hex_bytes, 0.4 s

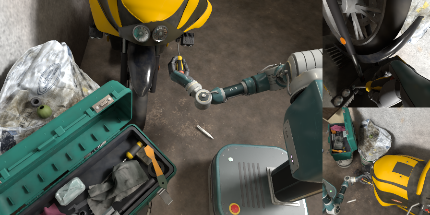R 81 830 725, 5 -18 98, -99 10 7, 18, tips 16 29 124, 21 64 125, 5 58 124, -12 58 122, -28 60 110. Camera 1361, 0 86 50, 100 0 0

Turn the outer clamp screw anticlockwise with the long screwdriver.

8077ED81A92E891E6FF8E800800800800800800800800800800800800800800800
